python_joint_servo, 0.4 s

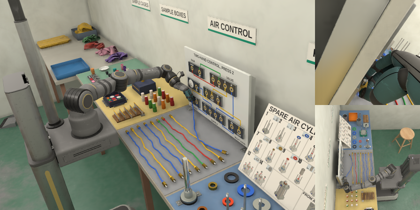R joints -35 94 -72 29 15 81 119, 641 26 91, 28 -36 -89, -11 -93 34, 2, tips 7 32 103, 19 47 105, 3 45 103. Torso joints 580. Base. Camera -108 -1256 881, 35 81 -48, 88 -45 -12
arm.servo_j([-0.611, 1.634, -1.251, 0.505, 0.259, 1.420, 2.077])
arm.gripper.move(0.002)
arm.move_thumb(0.007, 0.032, 0.103)
arm.move_index(0.019, 0.047, 0.105)
arm.move_middle(0.003, 0.045, 0.103)
torso.move(0.580)
base.move(0.000, 0.000, 0.000)

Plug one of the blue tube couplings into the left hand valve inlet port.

arm.servo_j([-0.526, 1.659, -1.255, 0.348, 0.254, 1.485, 2.092])
arm.gripper.move(0.000)
arm.move_thumb(0.017, 0.060, 0.089)
arm.move_index(0.016, 0.025, 0.095)
arm.move_middle(0.004, 0.038, 0.101)
